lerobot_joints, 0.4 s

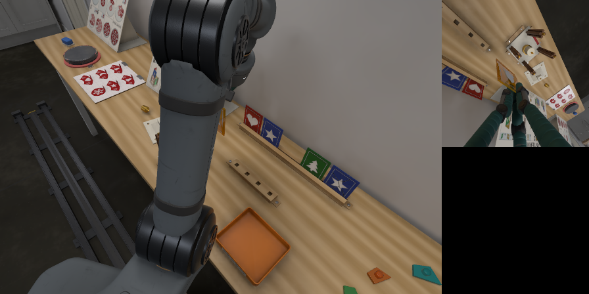R joints 17 -10 18 94 3 69 -90, 620 4 1040, 21 30 -93, -82 58 0, 7. Torso joints 730. Base. Camera 81 -139 1490, 64 14 -76, 24 -97 2
{"j1.pos": 16.5, "j2.pos": -10.2, "j3.pos": 17.6, "j4.pos": 94.5, "j5.pos": 2.6, "j6.pos": 69.4, "j7.pos": -90.1, "grip.pos": 6, "t1.pos": 730.1, "forward.pos": 0.0, "left.pos": 0.0, "turn_left.pos": 0.0}

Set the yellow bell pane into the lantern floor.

{"j1.pos": 10.6, "j2.pos": -11.7, "j3.pos": 14.1, "j4.pos": 96.2, "j5.pos": 1.5, "j6.pos": 68.6, "j7.pos": -81.0, "grip.pos": 0, "t1.pos": 730.1, "forward.pos": 0.0, "left.pos": 0.0, "turn_left.pos": 0.0}
